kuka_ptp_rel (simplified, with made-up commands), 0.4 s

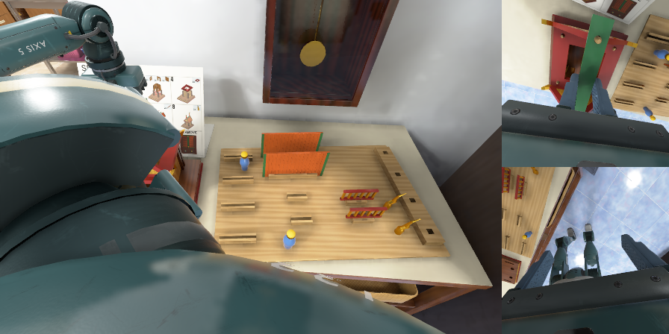R joints 126 44 -98 109 -60 98 -114, 382 -166 455, 0 0 -100, 0 -100 0, 110. L joints 90 123 -90 105 -90 89 32, 178 611 268, 1 0 -100, 76 -64 1, 23. Torso joints 461. Base. Head 49 49. Camera 81 59 627, 44 50 -75, 75 -66 0

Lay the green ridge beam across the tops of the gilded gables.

R: PTP_REL {A1 0.00, A2 -0.07, A3 0.01, A4 -0.05, A5 0.01, A6 0.01, A7 0.02}
L: PTP_REL {A1 -0.22, A2 -0.14, A3 -0.46, A4 0.00, A5 -0.30, A6 -0.42, A7 0.15}
L: GRIP(37.9)
